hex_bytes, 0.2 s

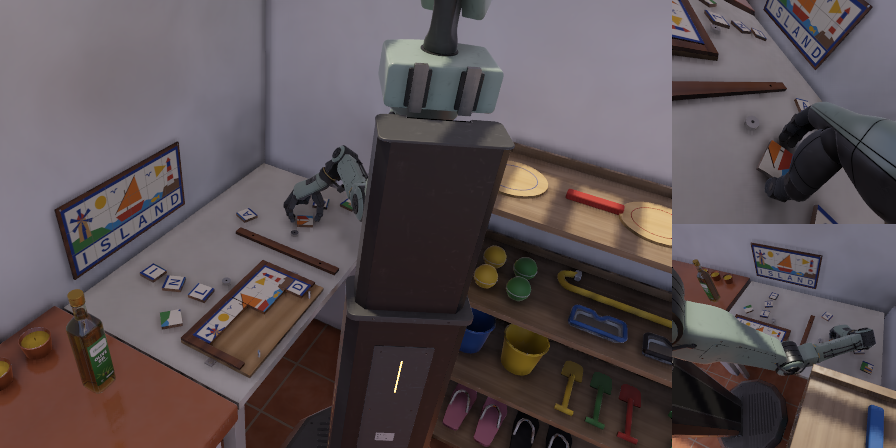R -21 1118 1562, 0 100 0, -100 0 -4, 66, tips 20 13 149, 30 99 150, 8 99 150, -14 48 80. Base. Camera 1145, 5 59 81, 100 -8 0

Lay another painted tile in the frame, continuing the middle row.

80280385C8008008008458008338008007DA8008007DA800800800800800800800
